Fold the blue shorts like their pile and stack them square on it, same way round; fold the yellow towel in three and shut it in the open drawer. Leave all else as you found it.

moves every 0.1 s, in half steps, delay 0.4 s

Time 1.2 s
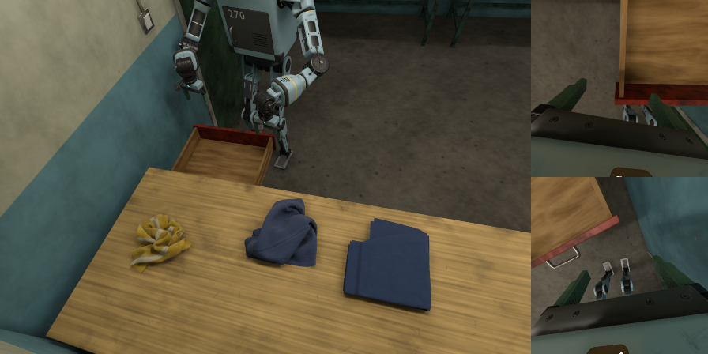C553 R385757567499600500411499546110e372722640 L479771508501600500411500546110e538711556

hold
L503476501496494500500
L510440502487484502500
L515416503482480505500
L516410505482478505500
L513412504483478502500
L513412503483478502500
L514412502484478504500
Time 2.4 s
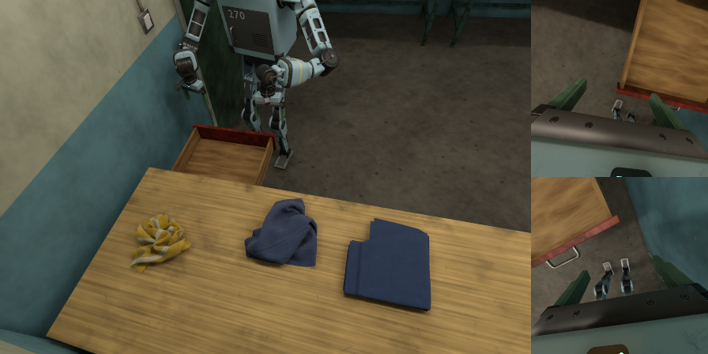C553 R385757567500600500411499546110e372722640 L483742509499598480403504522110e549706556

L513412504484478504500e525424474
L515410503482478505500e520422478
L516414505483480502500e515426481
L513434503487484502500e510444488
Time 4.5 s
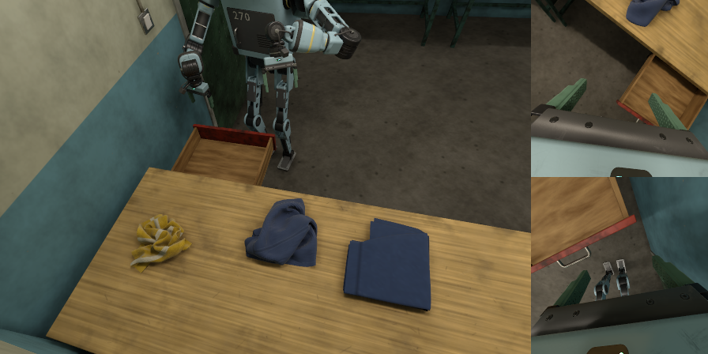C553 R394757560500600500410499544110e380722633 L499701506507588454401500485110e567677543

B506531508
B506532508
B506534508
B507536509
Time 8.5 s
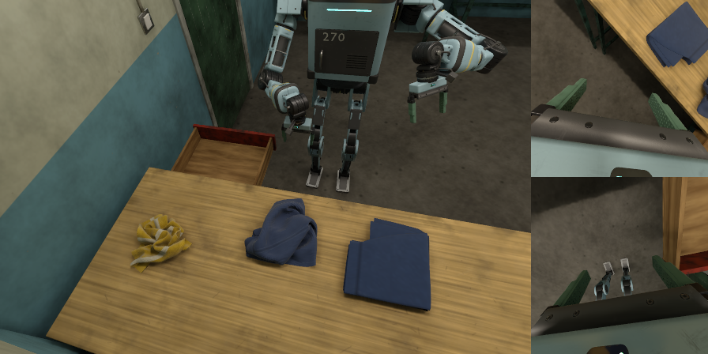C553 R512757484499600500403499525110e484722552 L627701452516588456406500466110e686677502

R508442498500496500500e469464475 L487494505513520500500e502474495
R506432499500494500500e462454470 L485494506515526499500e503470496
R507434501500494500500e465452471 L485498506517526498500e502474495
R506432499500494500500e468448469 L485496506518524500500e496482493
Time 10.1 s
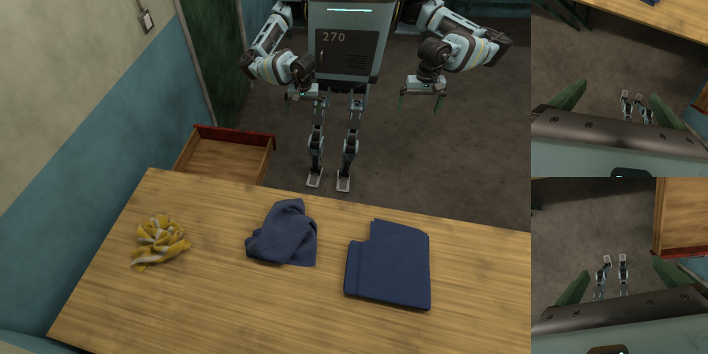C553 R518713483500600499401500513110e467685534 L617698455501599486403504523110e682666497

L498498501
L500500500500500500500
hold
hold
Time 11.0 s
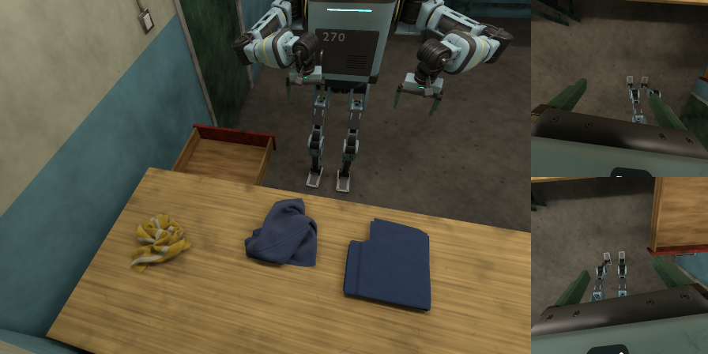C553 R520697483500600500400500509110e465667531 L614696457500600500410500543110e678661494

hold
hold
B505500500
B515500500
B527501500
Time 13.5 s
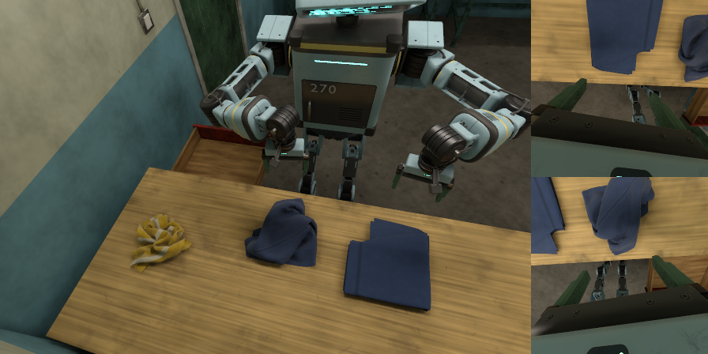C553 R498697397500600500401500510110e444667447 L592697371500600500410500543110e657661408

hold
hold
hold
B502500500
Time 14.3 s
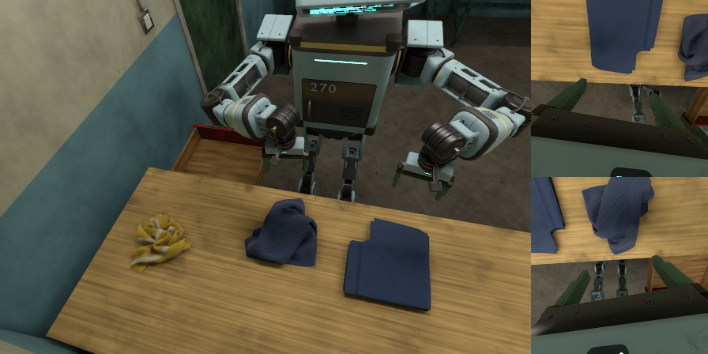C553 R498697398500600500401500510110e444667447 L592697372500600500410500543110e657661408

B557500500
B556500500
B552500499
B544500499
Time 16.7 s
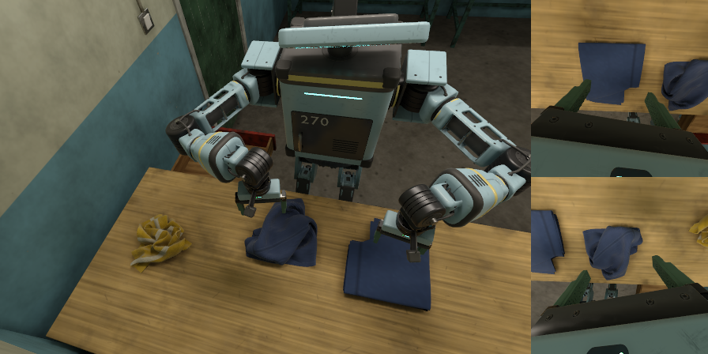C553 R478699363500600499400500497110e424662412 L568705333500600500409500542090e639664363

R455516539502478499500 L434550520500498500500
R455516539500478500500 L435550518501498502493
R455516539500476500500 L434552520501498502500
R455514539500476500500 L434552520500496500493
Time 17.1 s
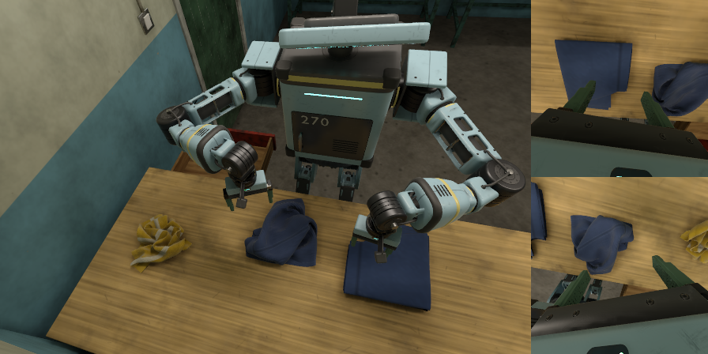C553 R468702372500600499402500479110e414661422 L554717337500600500408500540075e628670359

R455514539500478500500 L433552519
R455516539500478500500 L434550520498498501492e440520502
R455516539500478500500 L434550520
R455514539501478502500 L436550519500498500493
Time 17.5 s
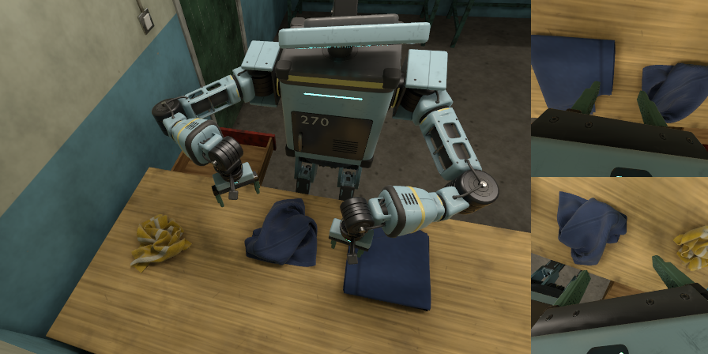C553 R459706380500600500408500462110e407663434 L539728341500600500408500538061e616677357

R455516539501476502500 L434552520500496500500
R459514534500478500500 L437546517
R475508522500488500500 L461530511
R492502506
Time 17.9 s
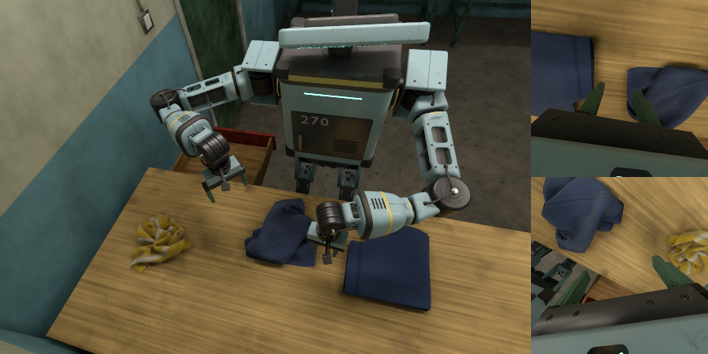C553 R448709389500600500416500446110e402664448 L525740346500600500407500537046e602682358

R502500499500500500500
R502500499
hold
hold
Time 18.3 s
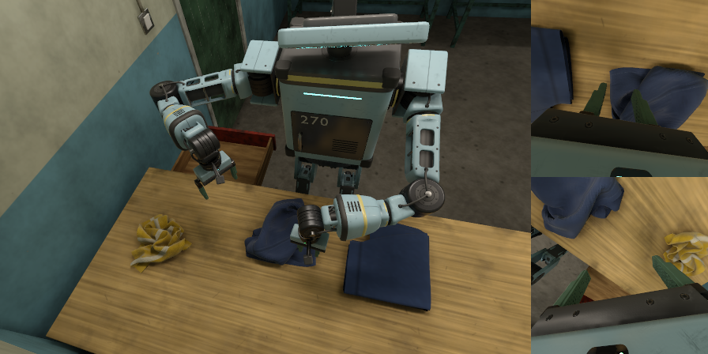C553 R441711395500600500423500436110e399664459 L514748349501600500406501535045e590687360

hold
R500500500 L501500502
hold
L498500501
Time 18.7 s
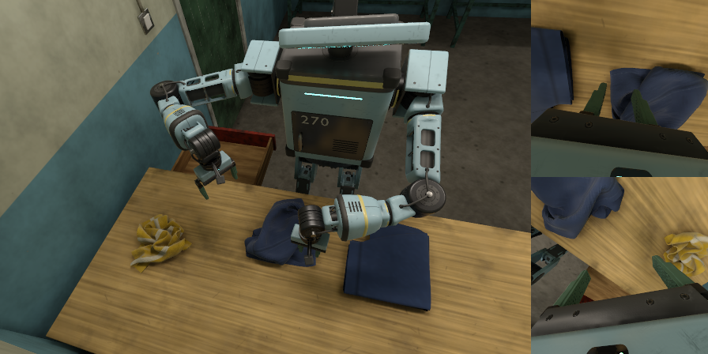C553 R441711395500600500423500436110e399664460 L514748349500600499406500535045e590687360

hold
hold
L497532504
L496566509501498502500
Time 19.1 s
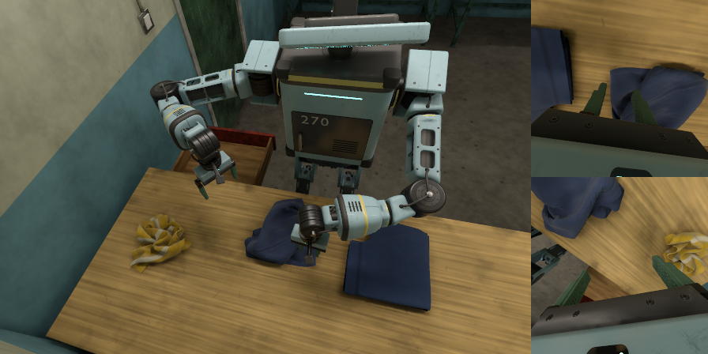C553 R441711395500600500423500436110e399664460 L514748349500600499406500535045e590688360

L497580511
L496574509500500500500e488528515
L495574512
L494568510500500500500
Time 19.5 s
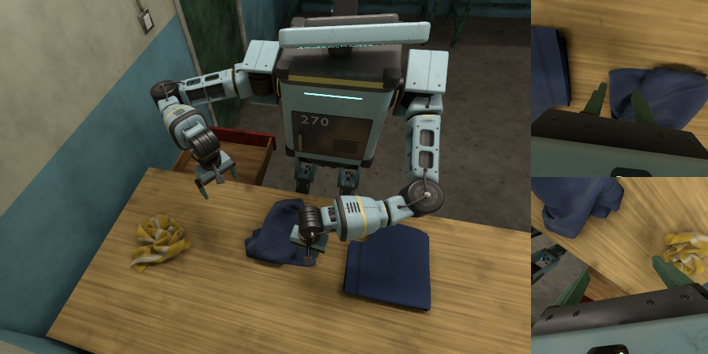C553 R441711395500600500423500436110e399664460 L514753350500600500406500535045e589689361

L496544506
hold
hold
hold
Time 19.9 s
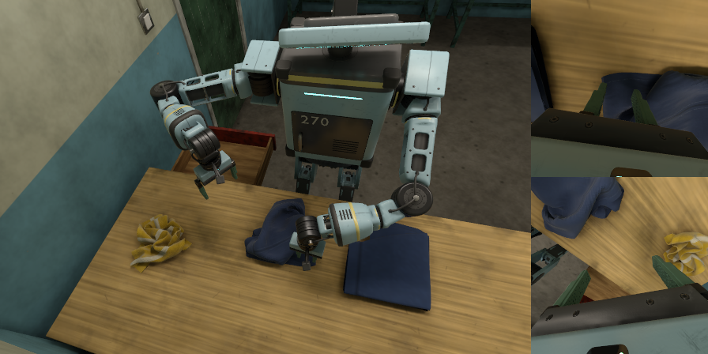C553 R441711395500600500423500436110e399664460 L513769352500600500406500535045e587696365

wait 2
L500502500
L500506500
L500508500
L500508500
L502510499
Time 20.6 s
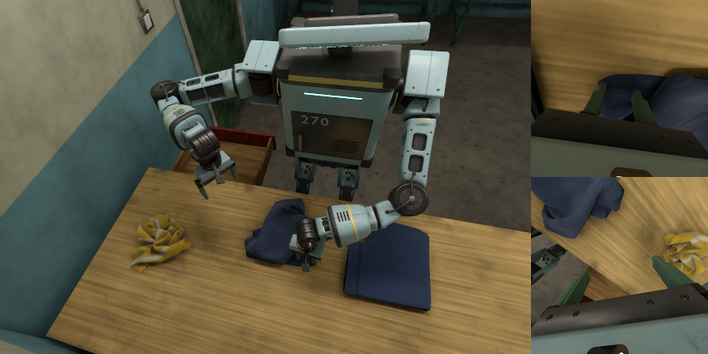C553 R441712395500600500423500436110e399664460 L512773352500600500406500535045e586699367

L500500500
L500498500
hold
hold
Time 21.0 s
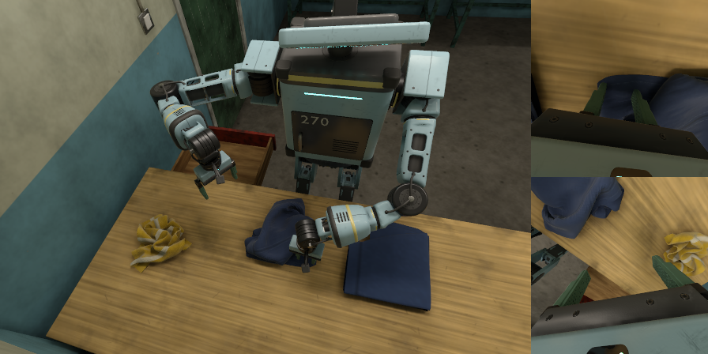C553 R441711395500600500423500436110e399664460 L512774352500600500406500535045e585700367

hold
hold
L500500500
hold
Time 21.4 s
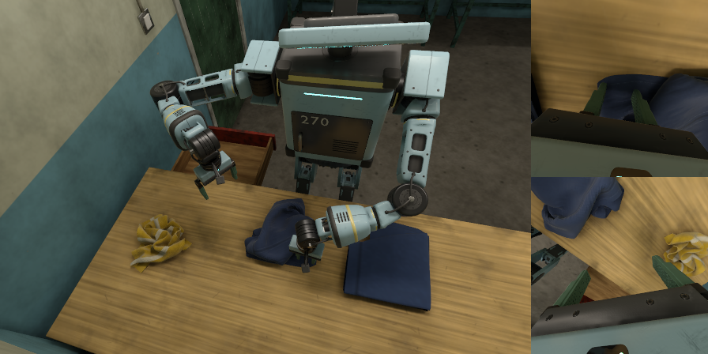C553 R441712395500600500423500436110e399664460 L512774352500600500406500535045e585700367

L502502499
L502504499
L500506500
L500508500
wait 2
L502506499
hold
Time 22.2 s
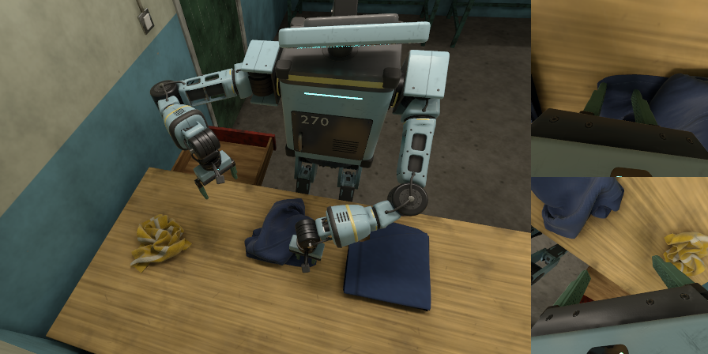C553 R441711395500600500423500436110e399664460 L512774352500600500406500535045e585700367

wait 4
L500504500500500500495
hold
L502506499
L502506499499498498497
hold
hold
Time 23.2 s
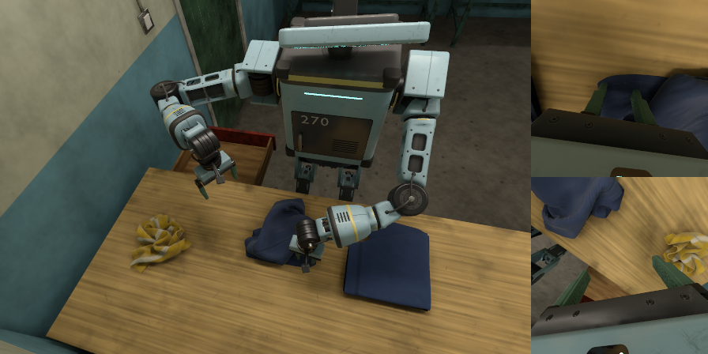C553 R441712395500600500423500436110e399664460 L512774352499600501406499535040e586700367

L502506499500500500496
hold
hold
hold
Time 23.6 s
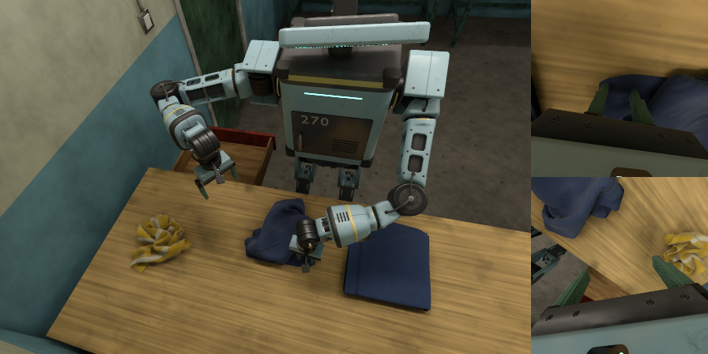C553 R441711395500600500423500436110e399664460 L512774352500600500406500534038e585700367

L502508499499500498494
hold
hold
L504506498
L504506498500500500494
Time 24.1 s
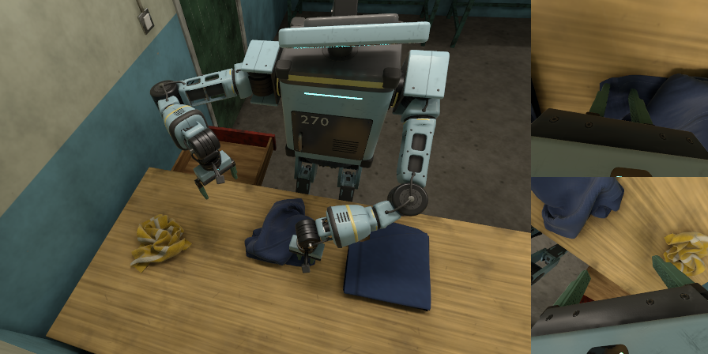C553 R441711395500600500423500436110e399664460 L512774352499600501406499534034e585700367

hold
L503506501
hold
L503506501499500498493
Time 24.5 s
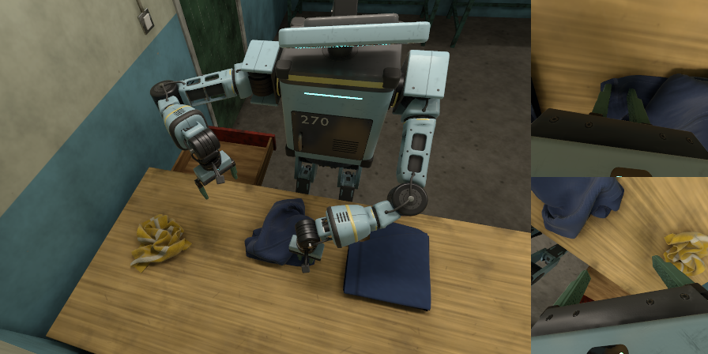C553 R441712395500600500423500436110e399664460 L512774352499600500406499534024e585700367

hold
hold
hold
L502508499500500500494
hold
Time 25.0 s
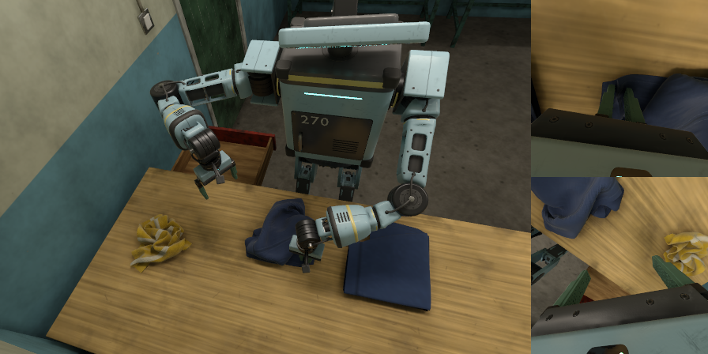C553 R441711395500600500423500436110e399664460 L512774352499600500406499534018e586700367

L503506501
hold
L503506501501500497496
hold
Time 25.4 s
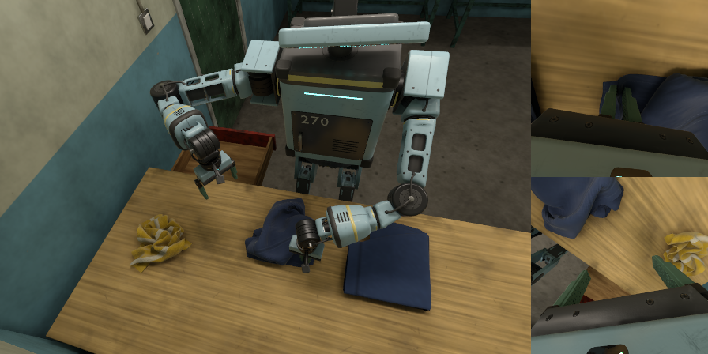C553 R441711395500600500423500436110e399664460 L512774352499600500406499534012e585700367

L503508501500500500500
hold
L503506501
L503506501499500498495
hold
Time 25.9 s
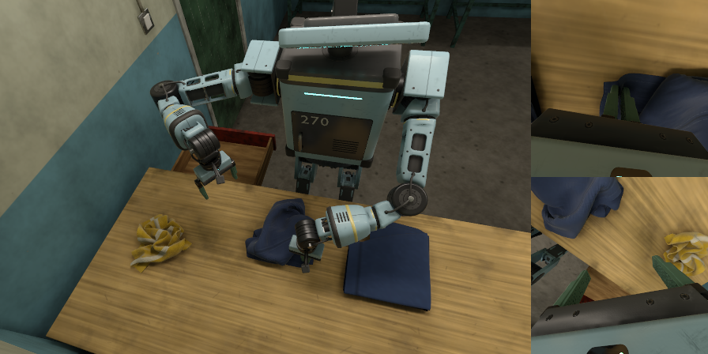C553 R441712395500600500423500436110e399664460 L512774352500600500406500534007e585700367

hold
hold
L502508499
hold
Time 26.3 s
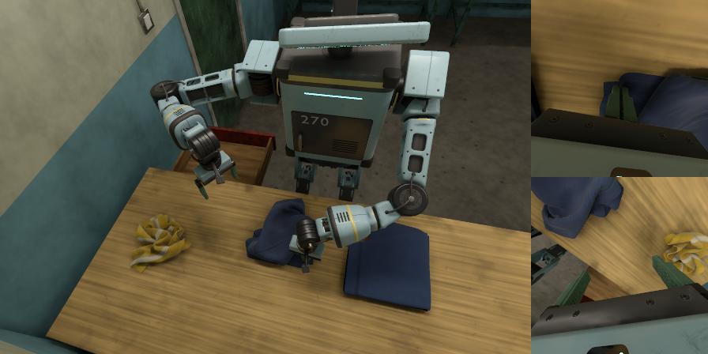C553 R441712395500600500423500436110e399664460 L512774352499600500406500534003e585700367

L503506501
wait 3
R497494504496498497500 L501488502
R496490506493496495500 L499468503502502499500
R495488507493496495500 L497456504500504500500
R495492507495496494500 L498454505500504500500
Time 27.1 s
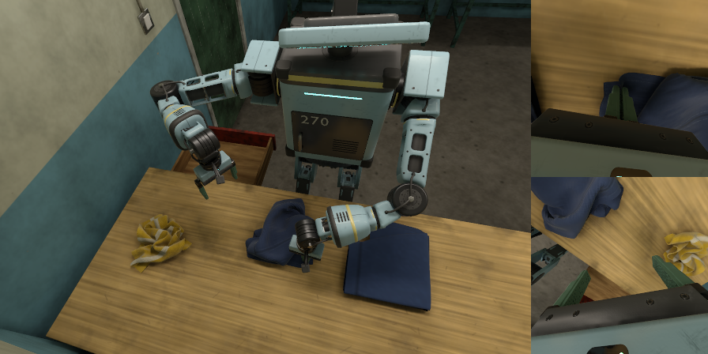C553 R441711395500600500423500436110e399664460 L512774352500600500406500534003e585700367

R495492507495494494500 L497456504
R495492507493496495500 L496456502502502499500
R495492507493496495500 L497456504502504499500
R496492509495496494500 L498456505
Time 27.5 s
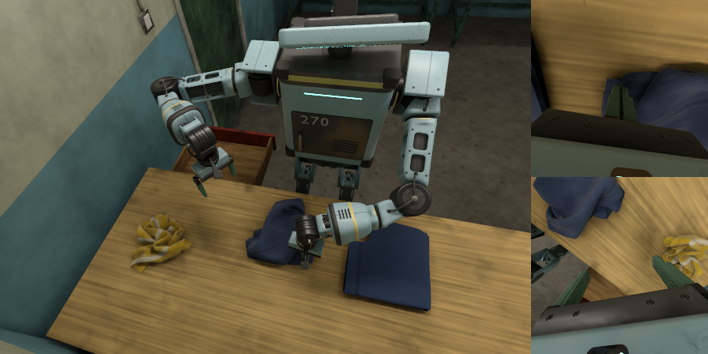C553 R440709396503600495425500434110e399663464 L512767353500600500407500536003e586698366

R496492509494496492500 L497456504500502500500
R495492507492494493500 L497454504500504500500e501474488
R493490508495494494500 L494446505496506502500e503468487
R493486508494494492500 L489436505492508506500
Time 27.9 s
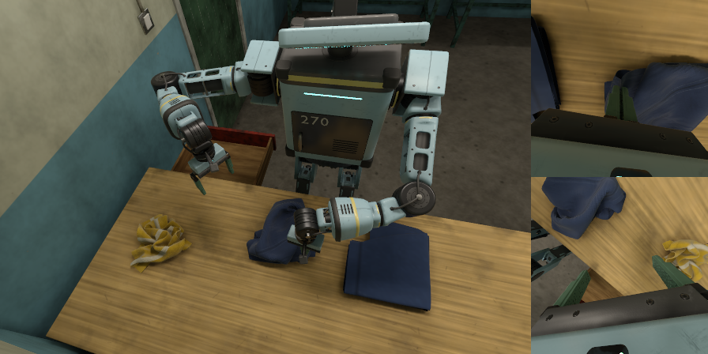C553 R439707398508599490427499432110e398662470 L511757354500600501408500538003e587694364

R490484507494494492500 L487432505492508506500
R490486507494494492500 L487432505492508506500
R490486507494494492500 L485430506490508507500
R490486507495494491500 L487430505490508507500
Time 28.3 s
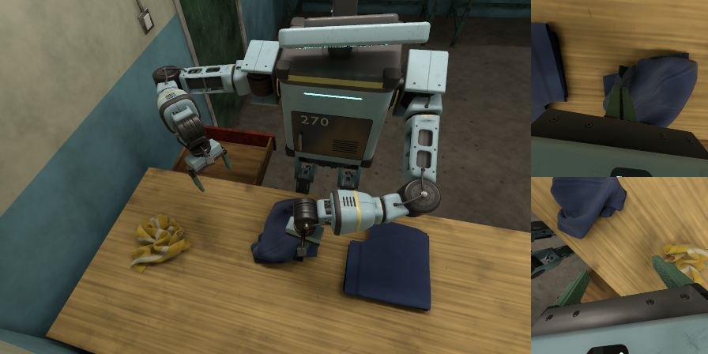C553 R438705400514598486430500429110e398660477 L510745355498600498409499541003e587688361

R488484508495494491500 L488430506492508506500
R490484507493494490500 L487430505492508506500
R491486509493494490500 L487432505492510506500e495460491
R489486510494494492500 L488432506492510506500e495458494
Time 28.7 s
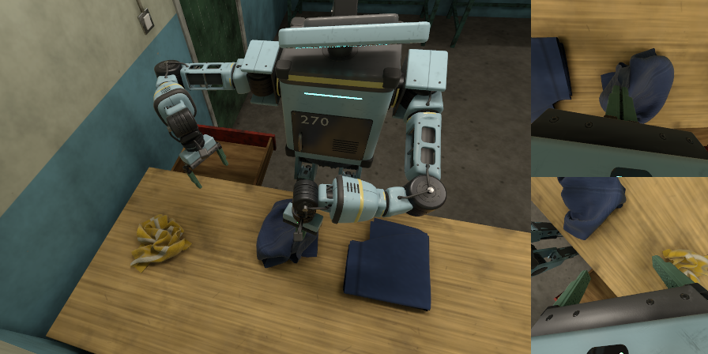C553 R436702402521596482433501425110e399659483 L507730356493599491412498547003e588682359

R488484508494494492500 L488432506490508507500
R490484507494494492500 L487430505490508507500
R491486509495494491500 L487432505492508506500
R491484509495494491500 L487430505492508506500
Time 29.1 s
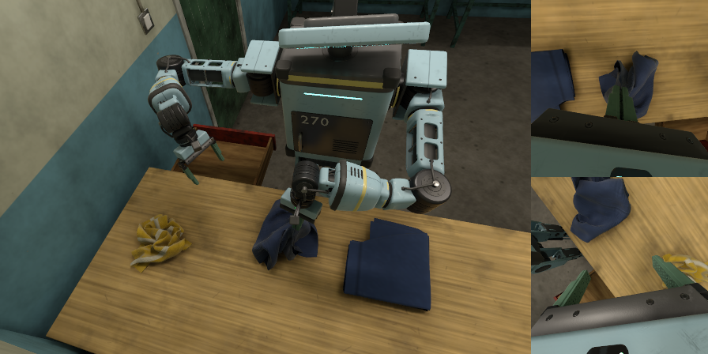C553 R433699404529593479437502422110e400657489 L504715357487598486415496553003e587674357

R490484507494492492500 L487430505490508507500
R490486507494492492500 L488430506490510507500
R489486510494494492500 L488430506492510506500
R489484510494494492500 L485428506492508506500
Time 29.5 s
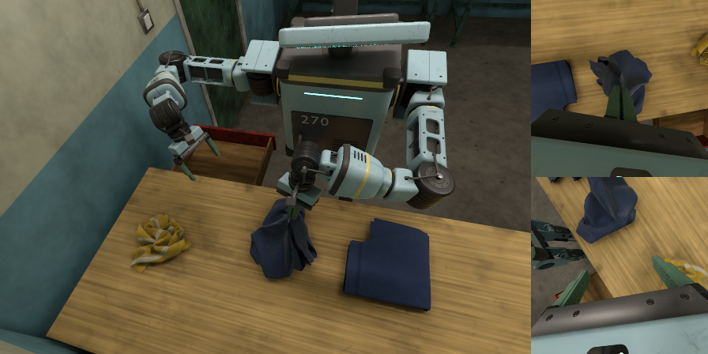C553 R431695405536590476441502419110e401656494 L501699358480596480419496558003e585666357

R491484509494494492500 L485430506490508507500e491456505
R490484507494494492500 L487430505490508507500e493454504
R490484507495494491500 L488428506490508507500
R491484509495494491500 L488430506492508506500
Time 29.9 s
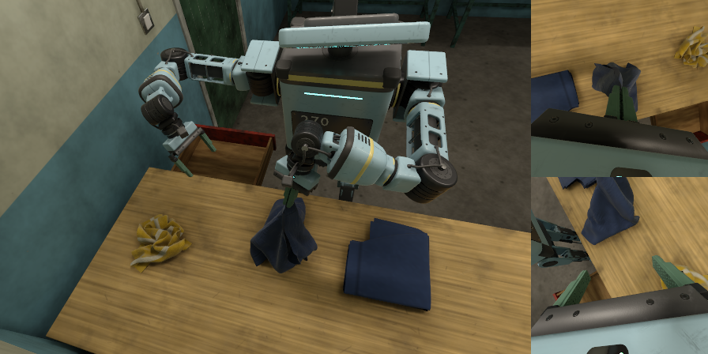C553 R429692407542587474446502416110e402656497 L498684359474593475423496564003e584658357

R489484510494494492500 L487428505490510507500
R489484510494494492500 L487428505490510507500
R489484510493494490500 L486428507490508507500
R489484510493492490500 L486428507490508507500
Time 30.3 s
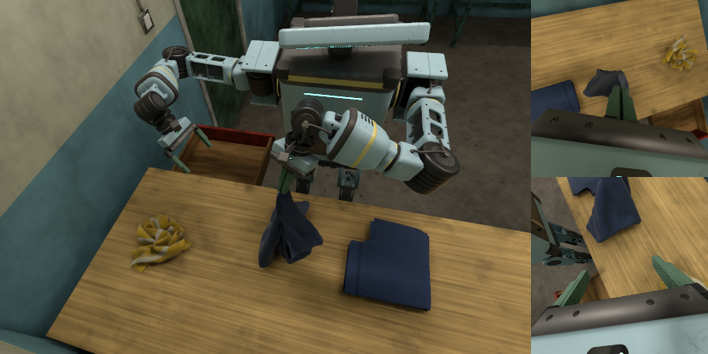C553 R427688409549583473450502414110e403655500 L495668360467590470428497569003e582649358

R488484508494494492500 L488430506490508507500
R490486507495494494500 L488434504492508506500
R496492505497496495500 L493458504
hold
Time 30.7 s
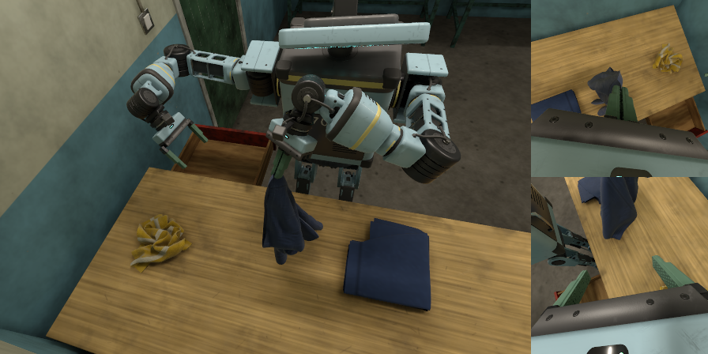C553 R424684411556578471454500411110e404655502 L492652361461585466433498574003e579641360

R500500500
hold
hold
hold
